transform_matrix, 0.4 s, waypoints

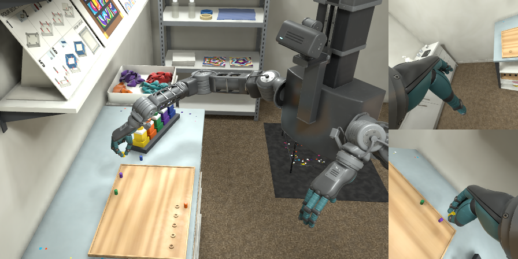R 624 -488 141, 1 -1 -100, 92 -39 1, 4, tips 15 37 124, 24 55 125, 6 58 125, -10 43 56. L 451 339 378, 1 0 -100, -100 0 -1, 96, tips 15 12 123, 21 -106 124, 4 -106 125, -13 -107 122. Base. Camera 1149 761 1103, -49 -69 -54, -81 58 0
right matrix: 0.394 0.919 0.006 0.624 0.919 -0.394 -0.009 -0.488 -0.006 0.009 -1.000 0.141; gripper: 0.004; thumb: 0.015 0.037 0.124; index: 0.024 0.055 0.125; middle: 0.006 0.058 0.125; ring: -0.010 0.043 0.056
left matrix: 0.001 -1.000 0.007 0.451 -1.000 -0.001 -0.002 0.339 0.002 -0.007 -1.000 0.378; gripper: 0.096; thumb: 0.015 0.012 0.123; index: 0.021 -0.106 0.124; middle: 0.004 -0.106 0.125; ring: -0.013 -0.107 0.122
base: 0.000 0.000 0.000

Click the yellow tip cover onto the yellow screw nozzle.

right matrix: 0.353 0.936 0.006 0.518 0.936 -0.353 -0.012 -0.593 -0.009 0.009 -1.000 0.190; gripper: 0.000; thumb: 0.016 0.046 0.121; index: 0.023 0.051 0.124; middle: 0.006 0.053 0.123
left matrix: 0.001 -1.000 0.007 0.452 -1.000 -0.001 0.000 0.339 0.000 -0.007 -1.000 0.378
